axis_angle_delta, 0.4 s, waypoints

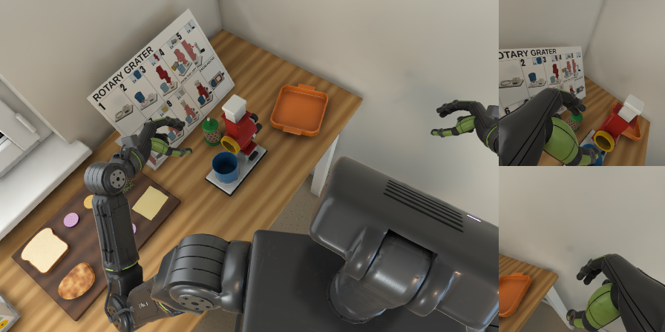R 511 -271 226, 25 65 -72, 93 -36 0, 51, tips 15 14 124, 24 79 126, 6 80 125, -10 40 66, -21 39 59. L 383 366 260, 37 -73 -58, -89 -45 0, 63, tips 15 -8 125, 23 -86 125, 7 -86 125, -10 -41 66, -21 -39 59. Base. Camera -59 96 1003, 45 11 -88, 13 -99 -6

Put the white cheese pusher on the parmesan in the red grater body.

done
